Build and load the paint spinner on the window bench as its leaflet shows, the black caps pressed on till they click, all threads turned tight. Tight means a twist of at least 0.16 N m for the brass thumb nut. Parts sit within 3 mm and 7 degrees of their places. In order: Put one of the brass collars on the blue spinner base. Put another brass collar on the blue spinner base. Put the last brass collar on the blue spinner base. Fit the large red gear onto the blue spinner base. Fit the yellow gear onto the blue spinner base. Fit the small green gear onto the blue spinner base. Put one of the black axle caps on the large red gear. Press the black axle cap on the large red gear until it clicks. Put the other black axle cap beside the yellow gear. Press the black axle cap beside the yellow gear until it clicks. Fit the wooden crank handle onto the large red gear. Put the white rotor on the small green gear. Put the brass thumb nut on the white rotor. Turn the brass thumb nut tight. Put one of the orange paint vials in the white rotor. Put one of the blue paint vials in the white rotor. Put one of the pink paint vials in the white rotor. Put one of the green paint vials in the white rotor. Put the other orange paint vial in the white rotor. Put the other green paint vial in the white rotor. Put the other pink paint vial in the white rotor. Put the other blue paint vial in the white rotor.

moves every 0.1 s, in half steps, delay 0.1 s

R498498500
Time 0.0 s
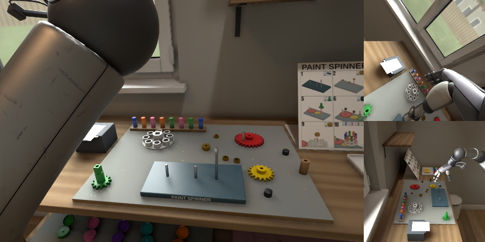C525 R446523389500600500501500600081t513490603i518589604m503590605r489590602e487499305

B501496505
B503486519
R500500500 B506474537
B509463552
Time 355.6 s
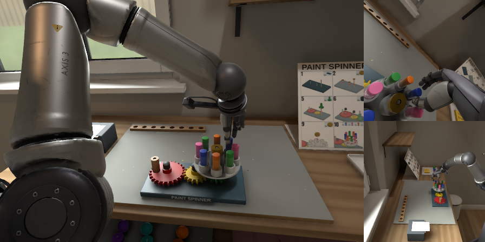C525 R531571378501600501541499591027t513520605i520559606m506559606r492534555e460492342

R477418550500494500500t500488500i500511500m500511500
R472422569500492500500t500484500i500516500m500516500
R468436579498490500500
R468452577500490500500e487510511
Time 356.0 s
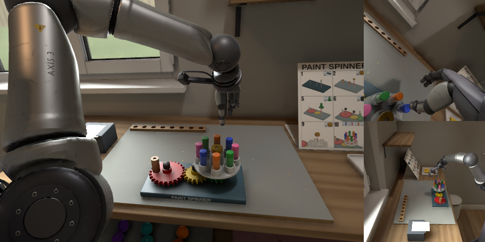C525 R529559384501600501539499592045t513511605i520569606m506569606r492534555e455492341

R471472565500492500500e493510511
R477486552500494500500
R486496532
hold
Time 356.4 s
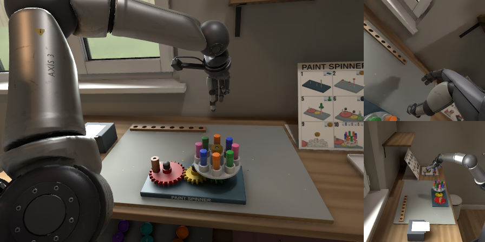C525 R524553396501600500534500594060t513503605i520576606m506576606r492534555e453494343

hold
hold
hold
hold
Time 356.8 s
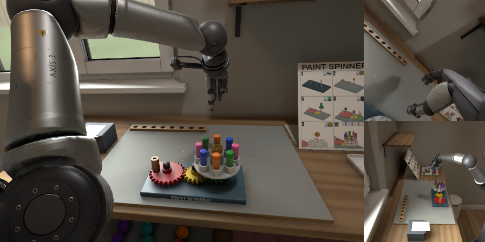C525 R524554397501600500534500594060t513503605i520576606m506576606r492534555e453494343

hold
hold
hold
hold
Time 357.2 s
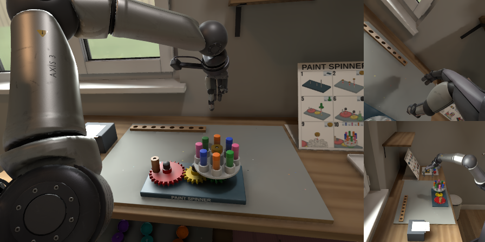C525 R524554397501600500534500594060t513503605i520576606m506576606r492534555e453494343

hold
hold
hold
hold
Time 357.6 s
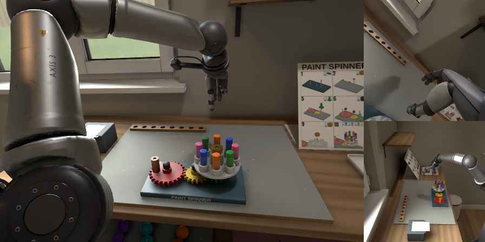C525 R524554397501600500534500594060t513503605i520576606m506576606r492534555e453494343

done
